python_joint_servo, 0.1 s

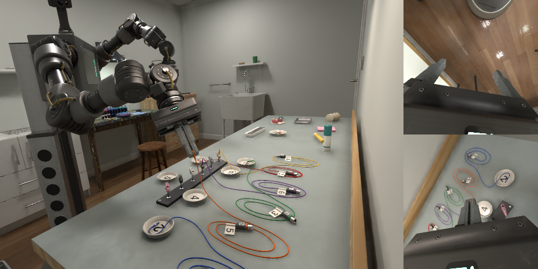R joints 24 48 18 76 -49 -81 -67, 513 -771 945, 23 -63 -74, -96 -3 -27, 2. L joints 123 -20 -128 74 -48 42 -170, 519 -95 1051, 0 0 -100, 0 100 0, 110. Torso joints 755. Camera 450 -1241 1097, 18 96 -24, 98 -20 -6
right.servo_j([0.427, 0.837, 0.321, 1.329, -0.857, -1.419, -1.174])
right.gripper.move(0.002)
left.servo_j([2.142, -0.355, -2.230, 1.288, -0.838, 0.737, -2.970])
left.gripper.move(0.110)
torso.move(0.755)

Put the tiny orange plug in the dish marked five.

right.servo_j([0.435, 0.831, 0.335, 1.337, -0.872, -1.435, -1.177])
right.gripper.move(0.000)
